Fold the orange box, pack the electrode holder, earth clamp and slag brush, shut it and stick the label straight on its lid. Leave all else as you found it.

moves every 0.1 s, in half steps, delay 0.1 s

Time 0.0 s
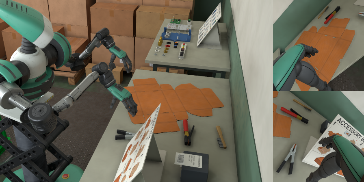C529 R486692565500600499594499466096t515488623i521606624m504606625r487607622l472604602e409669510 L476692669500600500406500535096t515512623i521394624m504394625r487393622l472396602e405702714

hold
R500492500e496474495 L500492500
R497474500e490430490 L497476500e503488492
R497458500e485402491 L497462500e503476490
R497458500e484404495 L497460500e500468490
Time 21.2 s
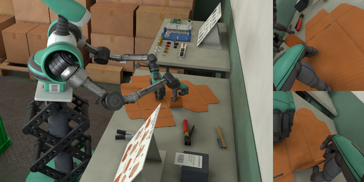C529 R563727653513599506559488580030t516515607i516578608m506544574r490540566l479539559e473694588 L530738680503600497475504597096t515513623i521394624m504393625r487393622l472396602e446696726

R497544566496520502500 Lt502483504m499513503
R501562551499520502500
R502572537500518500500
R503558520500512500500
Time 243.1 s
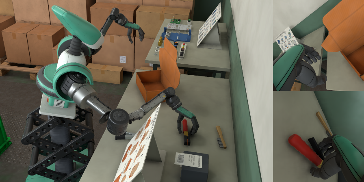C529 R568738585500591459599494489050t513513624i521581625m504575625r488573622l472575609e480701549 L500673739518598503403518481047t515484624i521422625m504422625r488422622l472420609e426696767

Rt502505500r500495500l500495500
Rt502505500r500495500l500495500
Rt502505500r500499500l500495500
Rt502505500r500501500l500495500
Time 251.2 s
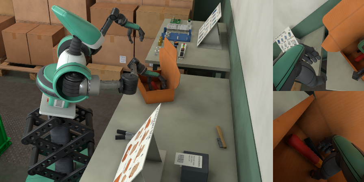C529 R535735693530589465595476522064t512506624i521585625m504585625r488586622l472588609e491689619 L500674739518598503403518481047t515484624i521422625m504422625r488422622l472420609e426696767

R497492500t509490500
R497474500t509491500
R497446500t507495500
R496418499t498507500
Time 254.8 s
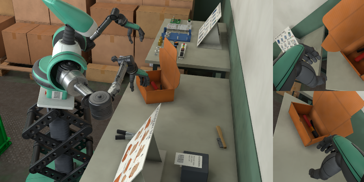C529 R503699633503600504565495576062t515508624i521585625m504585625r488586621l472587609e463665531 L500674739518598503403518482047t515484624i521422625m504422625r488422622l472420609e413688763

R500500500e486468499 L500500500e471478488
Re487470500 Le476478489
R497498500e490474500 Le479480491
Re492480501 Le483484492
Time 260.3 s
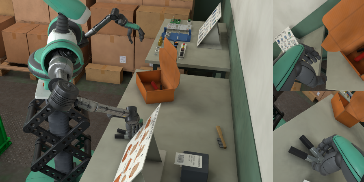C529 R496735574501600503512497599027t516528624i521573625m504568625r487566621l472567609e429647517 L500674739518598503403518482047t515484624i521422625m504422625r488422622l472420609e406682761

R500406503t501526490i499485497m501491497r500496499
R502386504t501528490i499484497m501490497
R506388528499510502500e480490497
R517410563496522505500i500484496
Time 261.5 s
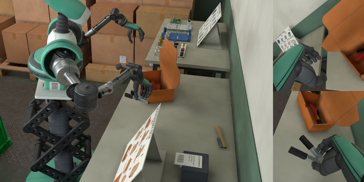C529 R507704621492600495562509578027t516528624i521572625m504568625r487566621l472567609e460656531 L500674739518598503403518482047t515484624i521422625m504422625r488422622l472420609e406682761

R532498628493546502500
R531498627492546504500
R531498627492544504500e583508642
R532500626492542504500e566498647
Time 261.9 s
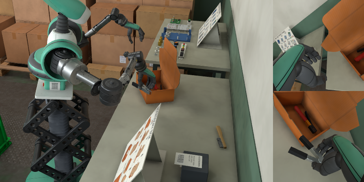C529 R513703647487599493583515554027t516528624i521572625m504567625r488566621l472567609e479661557 L500674739518598503403518482047t515484624i521422625m504422625r488422622l472420609e406682761

R532498626492544504500e548494653
R531500627492544504500e531492660
R531500627493544502500e514486665
R532500626493544502500
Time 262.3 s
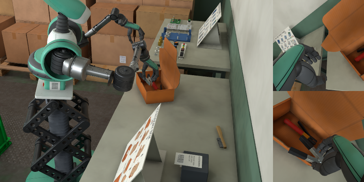C529 R520703673481598493594521526027t516528624i521572625m504567625r488566621l472567609e487659590 L500674739518598503403518481047t515484624i521422625m504422625r488422622l472420609e406682761

R524500600493534502500t499528489
R511498551497518500500
hold
hold
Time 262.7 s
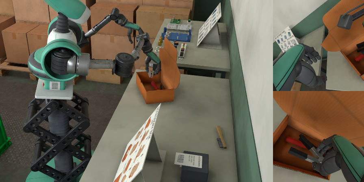C529 R523703689478597494597523506027t515528624i521572625m504568625r488566622l472567609e484657608 L500674739518598503403518481047t515484624i521422625m504422625r488422622l472420609e406682761

hold
hold
hold
R499500502
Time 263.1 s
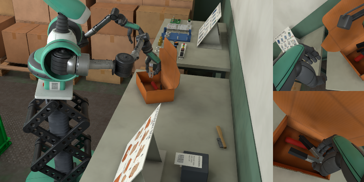C529 R523703689478597494597522506027t515528624i521572625m504568625r488566622l472567609e485657608 L500674739518598503403518482047t515484624i521422625m504422625r488422622l472420609e406682761

hold
hold
hold
hold
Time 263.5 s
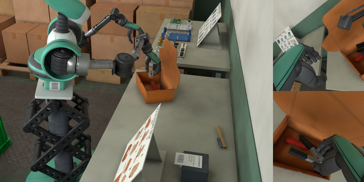C529 R523703689478597494597522506027t515528624i521572625m504568625r488566622l472567609e485657608 L500674739518598503403518482047t515484624i521422625m504422625r488422622l472420609e406682761

R500548500
R500594500
R498612499
R498592499e490536503
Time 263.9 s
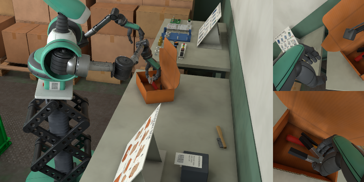C529 R523718689478597494597523506027t515528624i521572625m504568625r488566622l472567609e483664608 L500674739518598503403518482047t515484624i521422625m504422625r488422622l472420609e406682761

R498572499500500500500e491524505
R500554500e492520507
R499544502e492518507
R497540500
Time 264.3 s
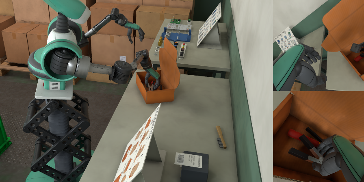C529 R523731689478597494597523506027t513528624i521571625m504568626r488566622l472567609e481669609 L500674739518598503403518482047t515484624i521422625m504422625r488422622l472420609e406682761

R500522500
R498514499t504529490i500487497
hold
hold
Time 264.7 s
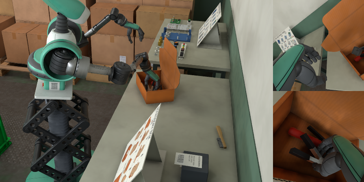C529 R523733689479598494597522507027t513527624i521570625m505567625r488564620l472567609e481669610 L500673739518598503403518482047t515484624i521422625m504422625r488422622l472420609e406682761

Rt502523493i500491498m500493498r500500501
R498510499t501508498i500497499m500498499r500500501
R498508499t500500499i500501500m500501500r500501500l500501500
R500506500t500499500i500502500m500502500r500502500l500502500
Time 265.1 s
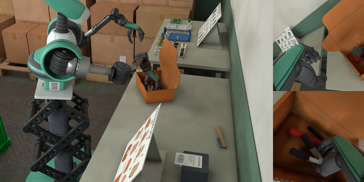C529 R523733689479598494597522507029t513524624i521570624m504567625r488563620l472567609e481669610 L500674739518598503403518482047t515484624i521422625m504422625r488422622l472420609e406682761

Ri500503500m500503500r500504501l500503500
R498498499t500499500i500503500m500503500r500505501l500503500
R500476497t500495499i500506500m500507500r500508501l500507500
R500448500t501494500i500507501m500507500r500509501l500509500
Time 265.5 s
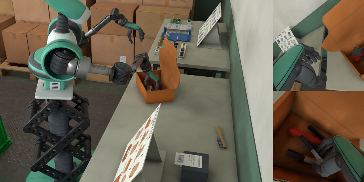C529 R523732689478597494597523506035t513522624i521574624m504571625r488568620l472571609e481669609 L500674739518598503403518482047t515484624i521422625m504422625r488422622l472420609e406682761

R500416500i500505501
R500390497i500501501r500504501
R499384482498502499500t501500500i500497500e518448476
R496396459500506497500r500501500e520452457
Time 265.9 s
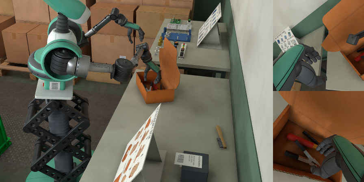C529 R523712688478597494597522506045t514517624i521578626m504576625r488575622l472578609e484661606 L500674739518598503403518482047t515484624i521422625m504422625r488422622l472420609e406682761

R491430420499510494500
R485466385498514493500l501500500
R484490367496518492500
R484496364497518490500e494504377
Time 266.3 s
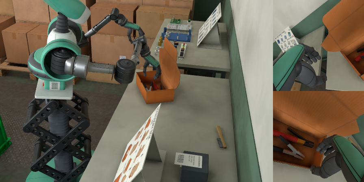C529 R521702667483599496599516497043t515518624i521576625m504576625r488576621l473579609e487659586 L500674739518598503403518482047t515484624i521422625m504422625r488422622l472420609e406682761

R484496364497518490500e484498379
R484496364495518491500e475496382
R483494365495518491500e464496386
R483496365496518492500e454494389
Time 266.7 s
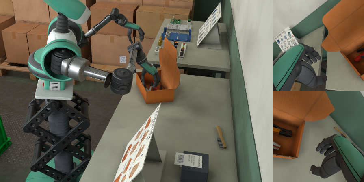C529 R518701640491599495598508484043t515518624i521576625m504576625r488576621l473579609e482658562 L500674739518598502403518482047t515484624i521422625m504422625r488422622l472420609e406682761

R484496364497520490500e444490389
R484496364497520490500e433488393
R483496365496518492500e423484397
R483494365496518492500
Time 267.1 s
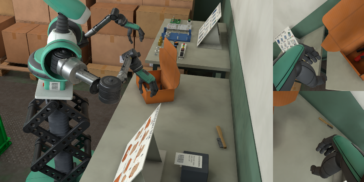C529 R515700612498600495596501471043t515518624i521576625m504576625r488576621l473579609e468655539 L500674739518598503403518482047t515484624i521422625m504422625r488422622l472420609e406682761

R483496365497518490500
R484496377497516490500
R490496421496510495500
R496498469498504499500
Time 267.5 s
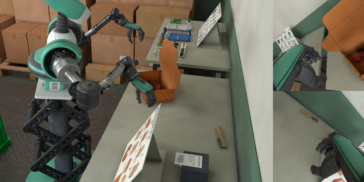C529 R512699588503600493592494461043t515518624i521576625m504576625r488576621l473579609e450651524 L500673739518598503403518482047t515484624i521422625m504422625r488422622l472420609e406682761

hold
hold
hold
hold
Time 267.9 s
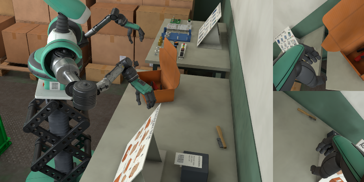C529 R513699588503600493592495461043t515518624i521576625m504576625r488576621l473579609e449651524 L500674739518598503403518482047t515484624i521422625m504422625r488422622l472420609e406682761

hold
hold
hold
B501501504
B502503516
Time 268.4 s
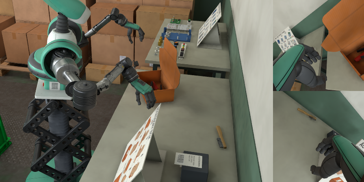C529 R513699588503600493592495461043t515518624i521576625m504576625r488576621l473579609e450651524 L500674739518598503403518481047t515484624i521422625m504422625r488422622l472420609e406682761

R500498500 B505506532
B507510548
B509513560
B510514569
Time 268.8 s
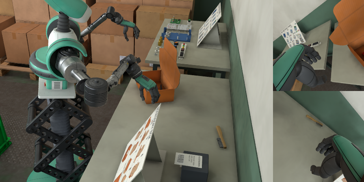C529 R520699607504600494596495473043t515518624i521576625m504576625r488576621l473579609e466651536 L489673755517598505406518470047t515484624i521422625m504422625r488422622l472420609e393682765

B510514572
B510514570
B510514562
B508511552
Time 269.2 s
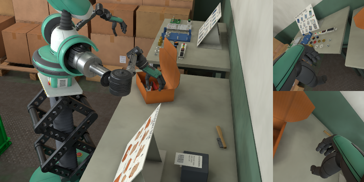C529 R527699638505600495600495492043t515518624i521576625m504576625r488576621l473579609e488651558 L467673777516598509414518452047t515484624i521422625m504422625r488422622l472420609e371682769

B505508538
B503504521
hold
hold
